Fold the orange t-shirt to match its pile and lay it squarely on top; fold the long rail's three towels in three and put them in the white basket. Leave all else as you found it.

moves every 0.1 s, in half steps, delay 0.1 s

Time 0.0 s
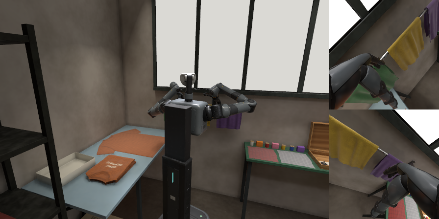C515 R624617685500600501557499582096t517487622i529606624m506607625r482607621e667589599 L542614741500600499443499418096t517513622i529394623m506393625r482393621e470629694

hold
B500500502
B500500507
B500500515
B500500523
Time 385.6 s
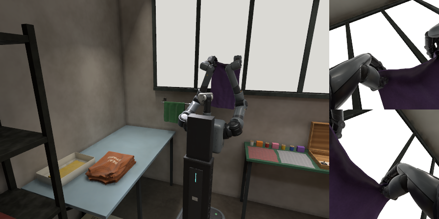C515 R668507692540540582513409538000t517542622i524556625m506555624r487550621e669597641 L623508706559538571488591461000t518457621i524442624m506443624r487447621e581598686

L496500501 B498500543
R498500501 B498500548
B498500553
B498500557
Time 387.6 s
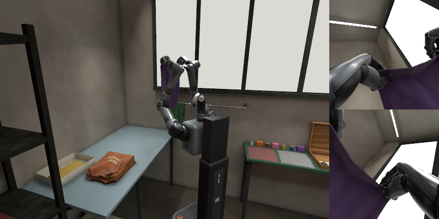C515 R527507710443540572471408528000t517542622i524556625m506554623r487550621e573597687 L494508675463538584529591472000t518457621i524442624m506443624r487447621e494598628

B497500575
B497500572
B498500567
R504500500 Lr500501500 B498500563
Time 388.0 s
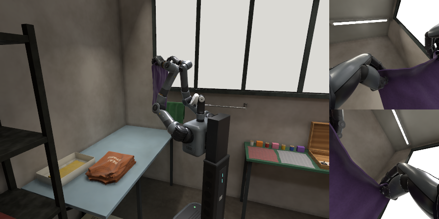C515 R502507694429540558466408521000t517542622i524556625m506554623r487550621e551597682 L477508653445538574535591479000t518457621i524442624m506443624r487447621e487598607

B498500558
L503500501 B498500553
B498500549
B498500542
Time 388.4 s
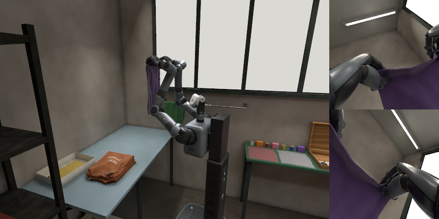C515 R487508681421540546463408516000t517542622i524555625m506554623r487550621e539597678 L469508637434538565538591484000t517457621i524442624m506443624r487447621e485598594

B498500537
B499500531
R501500504 L501500504 B499500525
R501500504 B499500519
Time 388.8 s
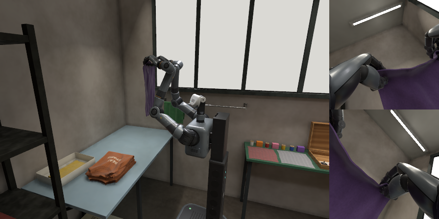C515 R478507670416540538462408512000t517542622i524555625m506554623r487550621e529597672 L464508624428538558539591488000t517457621i524442624m506443624r487448621e485598583

B500500512
R503498503 L503498501 B500500506
hold
R503500501
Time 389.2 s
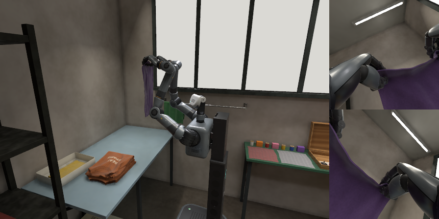C515 R475507667415540535461408510000t517542622i524555625m506554623r487550621e525597669 L463508621426538555539591490000t517457621i524442624m506443624r487448621e486598579

hold
hold
hold
hold
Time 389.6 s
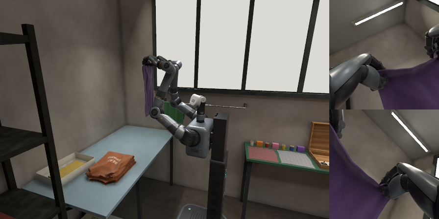C515 R476507667415540535461408510000t517542622i524555625m506554623r487550621e525597669 L463508621426538555539591490000t517457621i524442624m506443624r487448621e486598579

hold
hold
hold
hold
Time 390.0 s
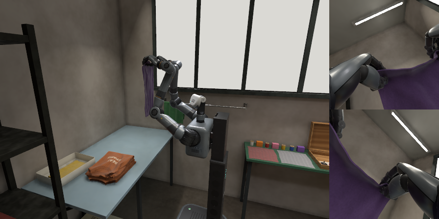C515 R476507667415540535461408510000t517542622i524555625m506554623r487550621e525597669 L463508621426538555539591490000t517457621i524442624m506443624r487448621e486598579

hold
hold
hold
hold
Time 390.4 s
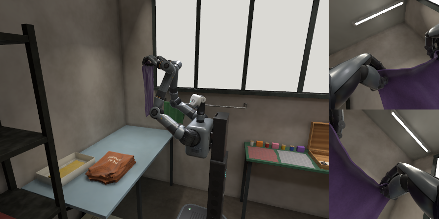C515 R476507667415540535461408510000t517542622i524555625m506554623r487550621e525597669 L463508621426538555539591490000t517457621i524442624m506443624r487448621e486598579

hold
hold
hold
R491508504 L489508504
R480516510499500498500 L478516510499500498500
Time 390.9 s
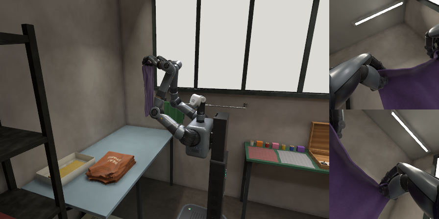C515 R476507667415540535461408510000t517542622i524555625m506554623r487550621e525597669 L463508621426538555539591490000t517457621i524442624m506443624r487448621e486598579

R467526515499502496500 L464526518499502496500
R460534519499502496500 L455534522499502496500
R457540521499502496500 L451538523499502496500
R456544525500504494500 L450542526499504496500
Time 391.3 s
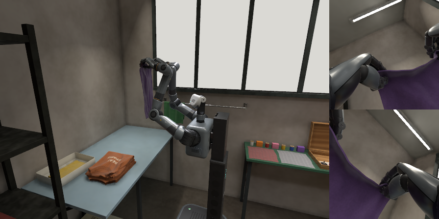C515 R470513670416542535459409512000t517542622i524555625m506554623r487550621e524602671 L456514624427540556541590489000t517457621i524442624m506443624r487448621e483603579

R454546526500504494500 L448546526498504494500
R455546523499502496500 L450546526500502494500
R455548523499502496500 L451548527500502496500
R458550525498504494500 L452550527499504496500
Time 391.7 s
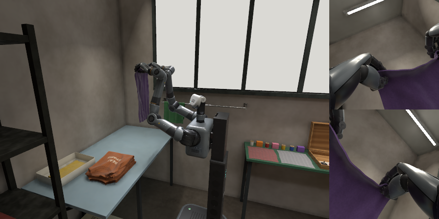C515 R460523675419545537456411513000t517542622i524555625m506554623r487550621e522609673 L445524630430543557544589487000t517457621i524442624m506443624r487448621e480611580

R458552525498504494500 L454552524498504494500
R460552524499502496500 L455552523498502494500
R462554523499502496500 L456554525499502496500
R462554523500504494500 L458554525499502496500
